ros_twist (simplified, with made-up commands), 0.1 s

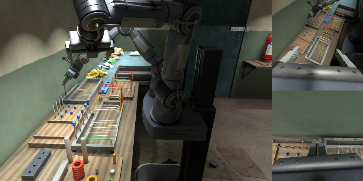R 695 -120 1027, 64 6 -76, 9 -100 0, 4. L 363 350 1308, 28 -71 -64, -93 -37 0, 110. Base. Camera 180 951 1445, 4 -92 -39, -100 -4 0

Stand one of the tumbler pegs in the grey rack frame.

right_twist: {linear: {x: 0.043, y: -0.237, z: 0.012}, angular: {x: -0.02, y: 0.01, z: -0.28}}
right_gripper: {position: 0.000}
left_twist: {linear: {x: 0.000, y: 0.000, z: 0.000}, angular: {x: 0.00, y: 0.00, z: 0.00}}
left_gripper: {position: 0.110}
cmd_vel: {linear: {x: 0.000, y: 0.000}, angular: {z: 0.00}}
